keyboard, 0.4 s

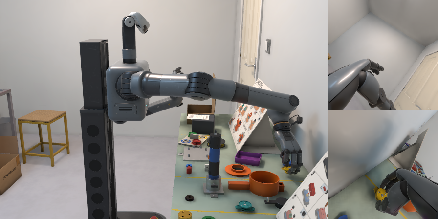R 470 542 1116, -1 100 0, 10 0 -99, 32, tips 17 22 124, 26 71 124, 6 70 124, -13 41 57. L 131 335 1980, 74 -3 67, 64 31 -70, 96, tips 17 13 122, 29 -106 123, 6 -107 125, -18 -107 121. Base. Camera 582, 0 27 96, 100 0 0

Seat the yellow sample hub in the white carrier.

R> a40 r50 w37 i7 q9 l1 x15
